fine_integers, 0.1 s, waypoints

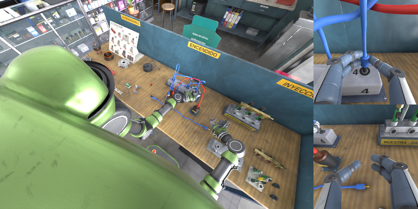R 550 -150 110, 80 14 -58, 17 -98 0, 23, tips 0 -20 146, 12 20 147, -12 19 147. L 720 99 109, 98 -4 -18, -5 -100 -8, 12, tips 0 13 144, 12 -14 146, -12 -17 147. Base. Camera 84 40 827, 38 29 -88, 61 -79 0
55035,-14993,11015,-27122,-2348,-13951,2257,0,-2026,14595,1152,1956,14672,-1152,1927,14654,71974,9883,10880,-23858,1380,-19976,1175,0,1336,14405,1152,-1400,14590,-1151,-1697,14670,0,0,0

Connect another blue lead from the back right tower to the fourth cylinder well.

54999,-15040,11085,-27115,-2402,-13965,2316,0,-2051,14584,1151,1935,14663,-1151,1903,14635,71919,9874,9664,-23875,1354,-19991,0,0,4,13828,1152,-115,14125,-1151,-463,14172,5,-56,0
